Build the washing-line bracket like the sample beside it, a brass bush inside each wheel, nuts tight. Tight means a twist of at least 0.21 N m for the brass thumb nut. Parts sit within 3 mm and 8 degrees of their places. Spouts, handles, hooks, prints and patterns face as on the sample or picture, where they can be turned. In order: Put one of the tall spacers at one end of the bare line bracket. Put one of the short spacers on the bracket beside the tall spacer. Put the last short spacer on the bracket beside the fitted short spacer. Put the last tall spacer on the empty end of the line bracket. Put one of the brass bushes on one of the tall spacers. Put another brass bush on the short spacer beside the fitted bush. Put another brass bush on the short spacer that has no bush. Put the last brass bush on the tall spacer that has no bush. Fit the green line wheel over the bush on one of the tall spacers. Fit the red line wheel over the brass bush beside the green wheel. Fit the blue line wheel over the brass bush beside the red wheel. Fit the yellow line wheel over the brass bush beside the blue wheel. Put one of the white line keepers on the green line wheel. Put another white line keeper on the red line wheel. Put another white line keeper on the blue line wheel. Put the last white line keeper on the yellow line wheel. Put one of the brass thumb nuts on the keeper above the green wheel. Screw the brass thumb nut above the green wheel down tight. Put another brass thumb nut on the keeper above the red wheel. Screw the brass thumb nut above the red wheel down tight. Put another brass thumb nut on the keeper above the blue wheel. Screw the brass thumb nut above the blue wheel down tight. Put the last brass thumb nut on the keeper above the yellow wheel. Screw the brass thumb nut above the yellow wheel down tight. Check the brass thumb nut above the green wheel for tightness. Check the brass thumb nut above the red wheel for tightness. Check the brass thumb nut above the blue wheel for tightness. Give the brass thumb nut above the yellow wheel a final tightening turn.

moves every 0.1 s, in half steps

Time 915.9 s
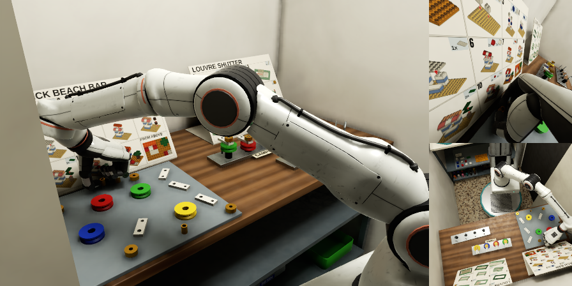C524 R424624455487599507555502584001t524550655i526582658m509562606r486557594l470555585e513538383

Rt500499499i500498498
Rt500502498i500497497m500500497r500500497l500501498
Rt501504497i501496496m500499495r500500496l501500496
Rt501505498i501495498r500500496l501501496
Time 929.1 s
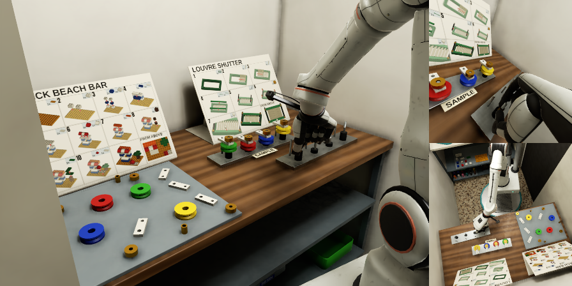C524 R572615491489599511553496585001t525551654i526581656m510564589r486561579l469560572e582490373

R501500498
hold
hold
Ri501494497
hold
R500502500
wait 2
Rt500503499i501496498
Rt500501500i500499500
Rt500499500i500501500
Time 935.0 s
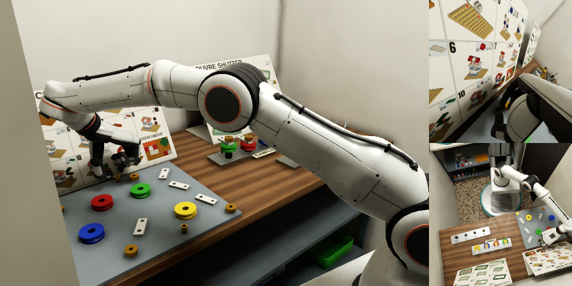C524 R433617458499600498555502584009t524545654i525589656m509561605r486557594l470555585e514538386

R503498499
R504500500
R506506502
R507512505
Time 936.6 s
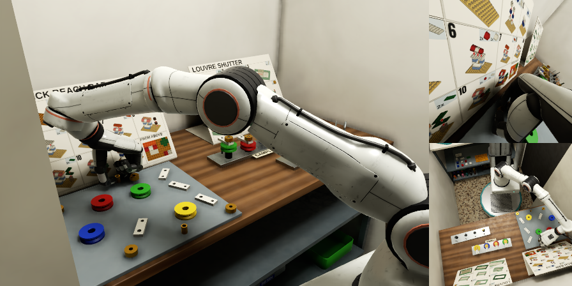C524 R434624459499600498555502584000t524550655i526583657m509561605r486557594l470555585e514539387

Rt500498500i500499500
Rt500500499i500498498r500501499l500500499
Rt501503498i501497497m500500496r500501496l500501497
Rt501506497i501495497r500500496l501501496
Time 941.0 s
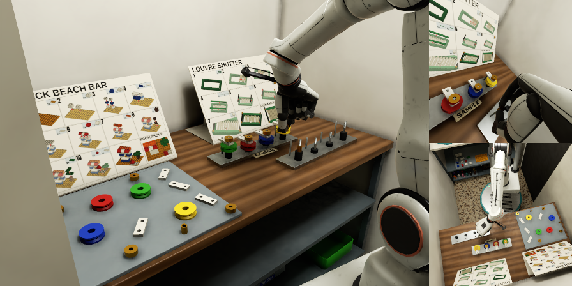C524 R564599497501600502552498585000t524551654i526581657m509563589r486560580l469559573e579491375

R603496529503500497500
R599500528
R589514525
R574530521
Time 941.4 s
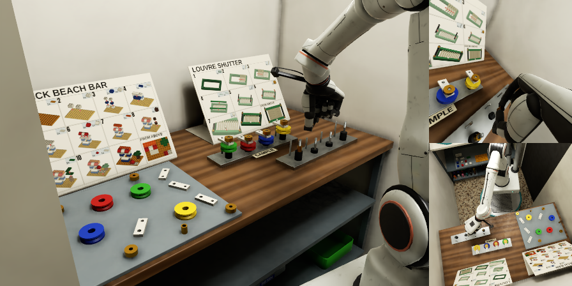C524 R585601503501600503552497585000t524551654i526581657m509563589r486560580l469559573e583492377

R545536513
R517532505
R502520501
hold
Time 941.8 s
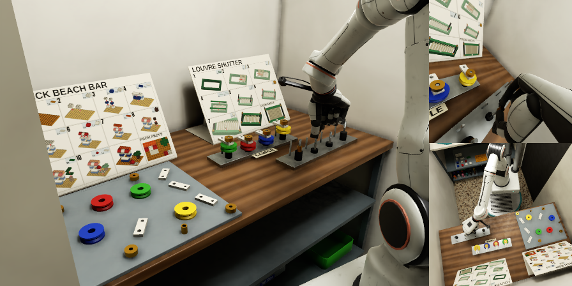C524 R589607504502600503552496585000t524551654i526581657m509563589r486560580l469559573e584493382

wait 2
R501498498
hold
R501500498
R500506500501500498500
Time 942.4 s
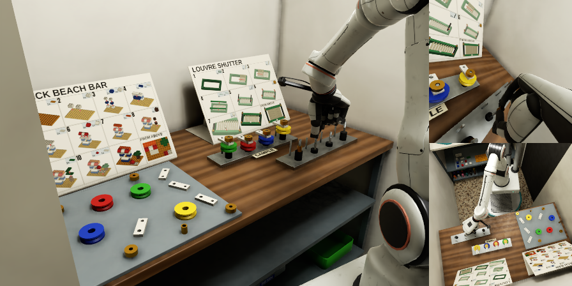C524 R589607504502600504552496585000t524551654i526581657m509563589r486560580l469559573e584493382

R498508499
R499508497
R501506498
R501506498
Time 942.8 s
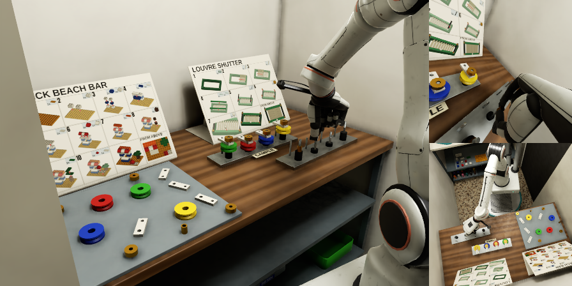C524 R589609504503600504552495585000t524551654i526581657m509563589r486560580l469559573e584493383

R501508498
R501508498
R500510500
R500510500
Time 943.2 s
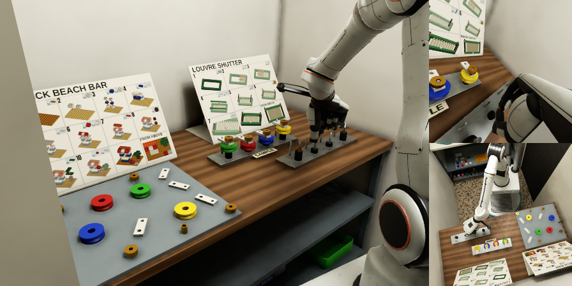C524 R589611504503600504552495585000t524551654i526581657m509563589r486560580l469559573e583494384

R501508498
R501508498
R501510498
R501510498
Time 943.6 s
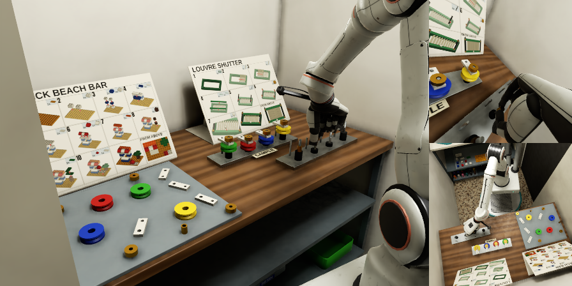C524 R589614504503600504552495585000t524551654i526581657m509563589r486560580l469559573e583494385

R501510498
R501508498
R501508498
R501510498
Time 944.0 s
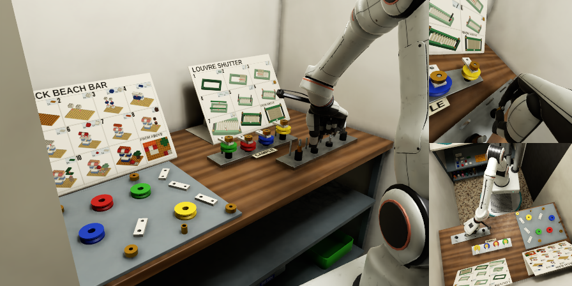C524 R589616504503600504552495585000t524551654i526581657m509563589r486560580l469559573e583495386

R501510498
R501508498
R501508498
R501508498
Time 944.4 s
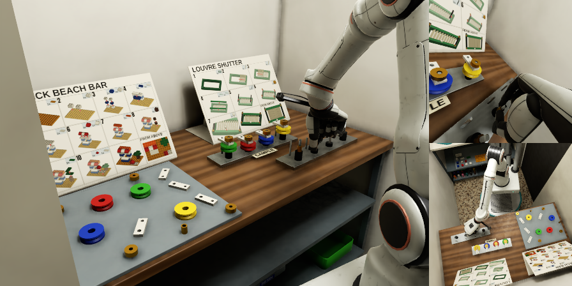C524 R589619504503600504552495585000t524551654i526581657m509563589r486560580l469559573e583495387

R500506500
hold
hold
hold
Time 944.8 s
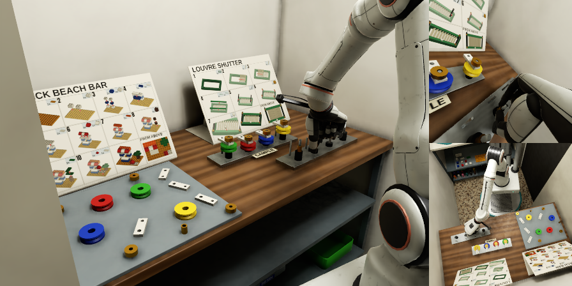C524 R589620504503600504552495585000t524551654i526581657m509563589r486560580l469559573e583495388

R501498498
hold
R499498497
hold
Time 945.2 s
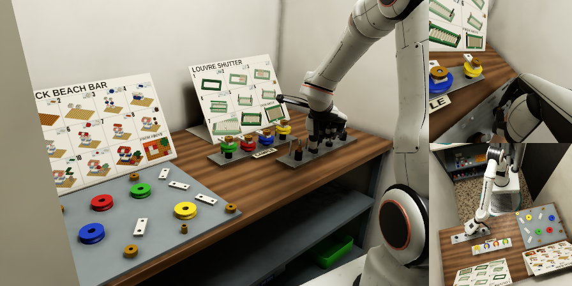C524 R589620504503600504552495585000t524551654i526581657m509563589r486560580l469559573e583495388

hold
hold
R501500498
hold
R501500498
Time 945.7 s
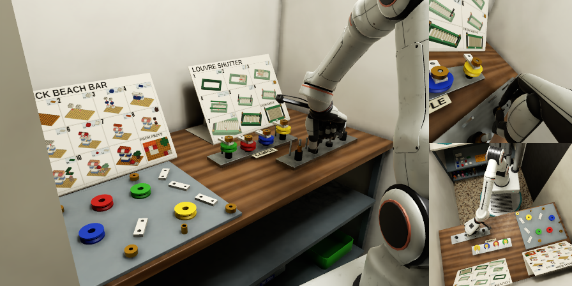C524 R589620504503600504552495585000t525551654i526581656m509563589r486560580l469559573e583495388

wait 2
Rt501503499i501497498
Rt500500501i500499500
Rt500499500i500501500
Rt500498500i500502500
Rt500498500i500502500
Rt500497500i499503500
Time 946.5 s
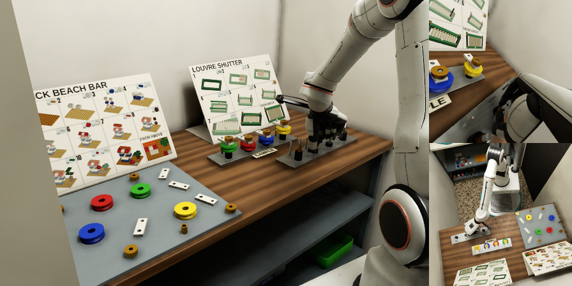C524 R589620504503600504552495585003t524549654i526583657m509563589r486560580l469559573e583495388

Rt500496500i499505500m500499506r500500504l501498503
Rt500498500m500498510r500498505l500498504
Rt500499500m500498511r501496506l501497508
Rm500500508r500498508l500499505
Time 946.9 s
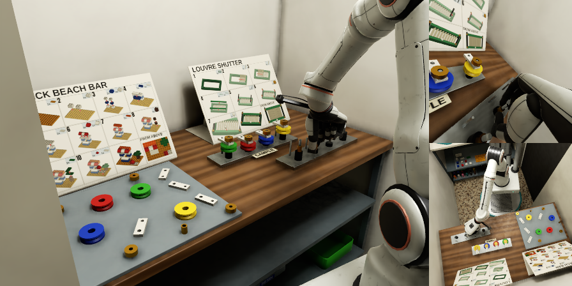C524 R589620504503600504552495585007t524546654i525588657m509561600r486557586l469556579e583495388

Rm500501505l500500504
Rm500500503r500501505l501500502
Rm500500503r500500503l501500502
Rr500500503l501500502
Rl500500502
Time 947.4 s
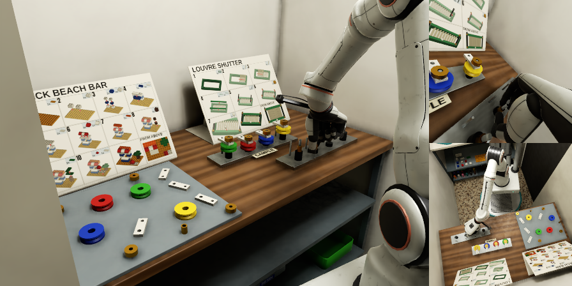C524 R589620504503600504552495585008t524546654i525588657m509561605r486557593l470556583e583495388

R501490498l500499502
R501472498
R499448497
R499422497l501500500
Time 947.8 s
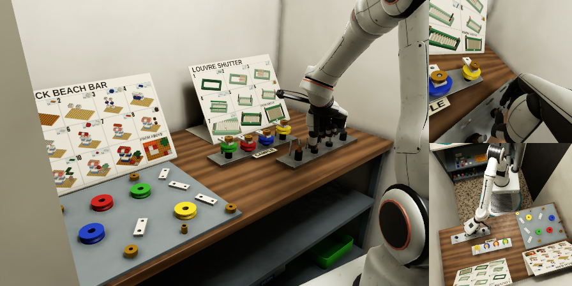C524 R589614504503600504552495585008t524546654i525588657m509561605r486557594l469555585e583494385

R487416484t500499501i500501500
R465430461497500501500
R445454441497502501500t500499500
R431478429
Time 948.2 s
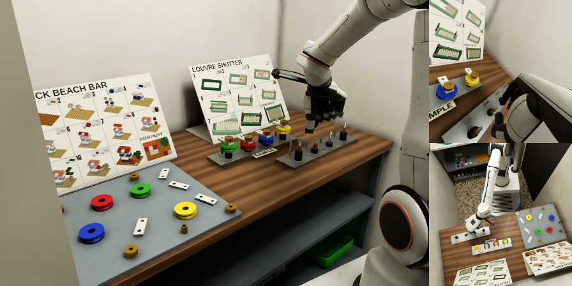C524 R582599497503600504553495585009t524545655i525589657m509562605r486557594l470556584e583490372

R426498424497502501500
R425502422
R425502422497502503500
R425502422495502502500
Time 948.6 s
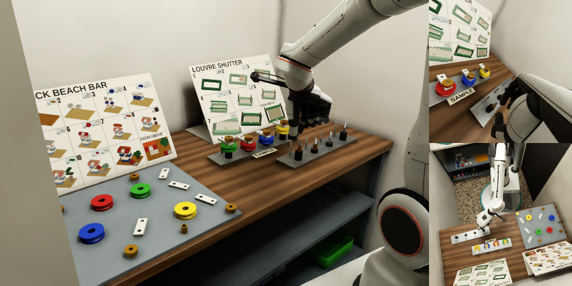C524 R566598481502600504554495584009t524545654i525589657m509562605r486557594l470556584e583488361

R425502422495502502500
R425502422
R427502423495502502500
R425502422495502502500
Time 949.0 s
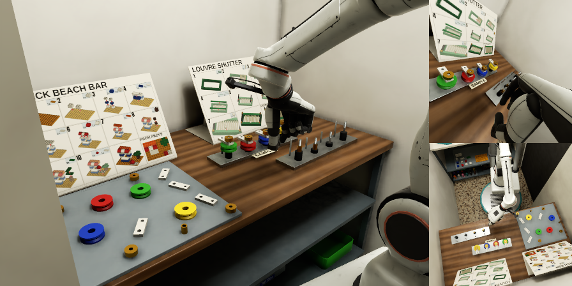C524 R549598464502600503556496583010t524545654i525589657m509562605r486557594l470556584e585488355

R426502424495502502500
R427502423494502504500
R423502421496502505500
R425502422497502503500
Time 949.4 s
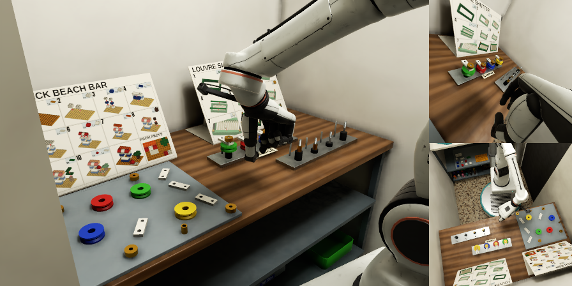C524 R532598447501600502557497582010t524545654i525589657m509562605r486557594l470556584e585488354

R426502424495502502500
R426502424495502502500
R425502422495502502500
R427504423495502502500
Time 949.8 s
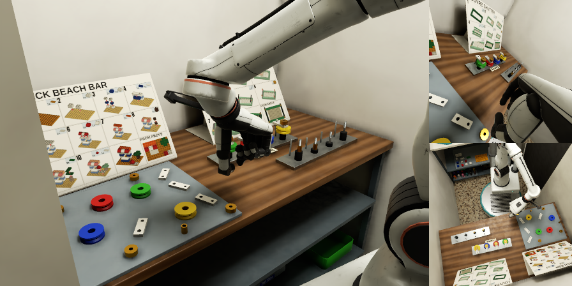C524 R516599430501600502559498581010t524545654i525589657m509562605r486557594l470556584e581488355

R426508424494502504500
R426512424
R428518425497502503500
R428528425497504503500
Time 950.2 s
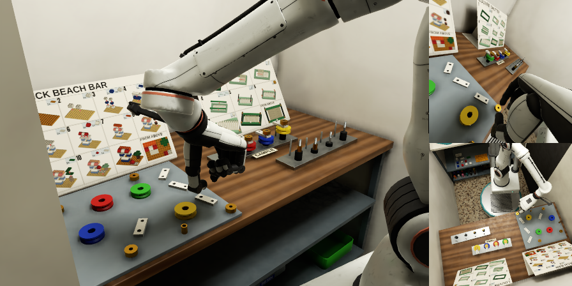C524 R500601414500600500560500580010t524545654i525589657m509562605r486557594l470556584e572489357

R435544433
R449560446
R466562463497500503500
R485550485
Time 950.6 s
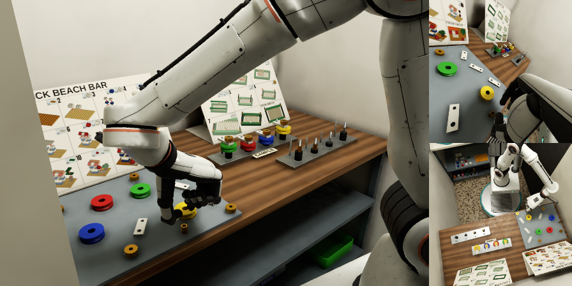C524 R488612402500600500562500579010t524545654i525589657m509562605r486557594l470556584e558493358

R495532496497500503500
R503514499
hold
R502500501
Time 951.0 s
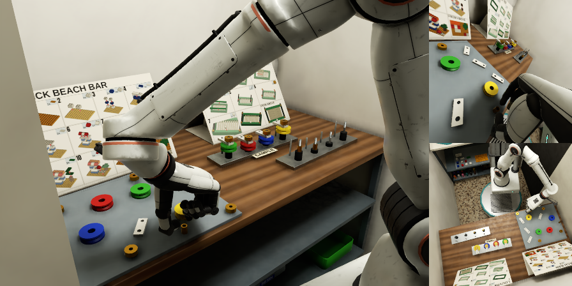C524 R488617401499600499562502579010t524545654i525589657m509562605r486557594l470556584e556493358

hold
R503504503
R506508507
R506516507
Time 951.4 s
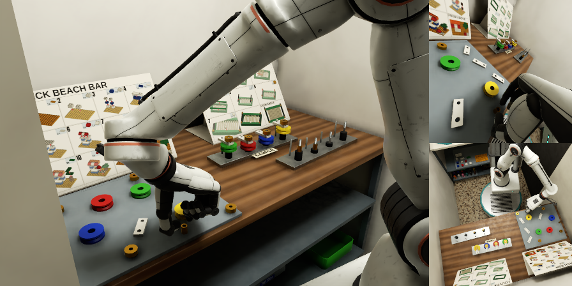C524 R488618402499600498562502579010t524545654i525589657m509562605r486557594l470556584e556494358

R505522504
R504522502
R502518501
R503510499
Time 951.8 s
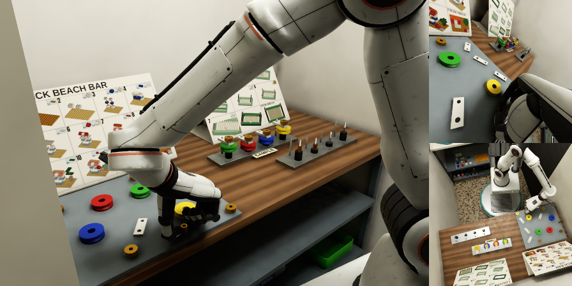C524 R488623402499600498562502579010t524545654i525589657m509562605r486557594l470556584e553495359

hold
hold
hold
Rt500505500i500494500
hold
